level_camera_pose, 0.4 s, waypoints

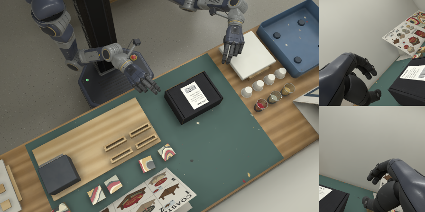R 16 1044 474, 68 57 -46, 24 -76 -60, 35, tips 15 22 124, 24 72 125, 7 72 125, -10 40 66, -21 39 59. L 311 1025 608, -12 74 -66, 13 67 73, 30, tips 15 -24 124, 24 -69 125, 6 -69 125, -10 -40 66, -21 -39 59. Base. Camera 1211, 3 93 36, 100 -3 0
R504761368568557454524424440035t500500500i500500500m500500500r500500500l500500500 L578756402488574434513567573030t500500500i500500500m500500500r500500500l500500500 B500500500

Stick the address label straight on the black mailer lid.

done
